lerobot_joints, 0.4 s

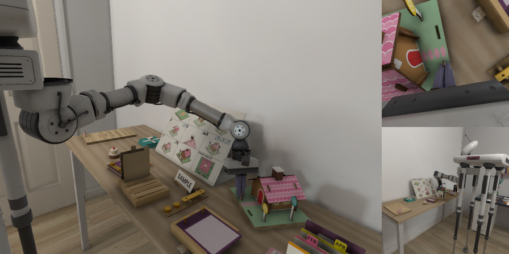R joints -26 101 111 86 66 63 -121, 781 -178 856, -7 -20 -98, -94 34 -1, 2. Torso joints 650. Base. Camera 256 -681 1301, 50 82 -29, 86 -51 4
{"j1.pos": -26.3, "j2.pos": 100.9, "j3.pos": 110.7, "j4.pos": 85.8, "j5.pos": 65.9, "j6.pos": 63.5, "j7.pos": -120.8, "grip.pos": 2, "t1.pos": 650.4, "forward.pos": 0.0, "left.pos": 0.0, "turn_left.pos": 0.0}

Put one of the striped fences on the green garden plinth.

{"j1.pos": -26.6, "j2.pos": 100.6, "j3.pos": 110.7, "j4.pos": 86.0, "j5.pos": 65.8, "j6.pos": 63.2, "j7.pos": -120.6, "grip.pos": 16, "t1.pos": 650.3, "forward.pos": 0.1, "left.pos": -0.1, "turn_left.pos": 0.0}
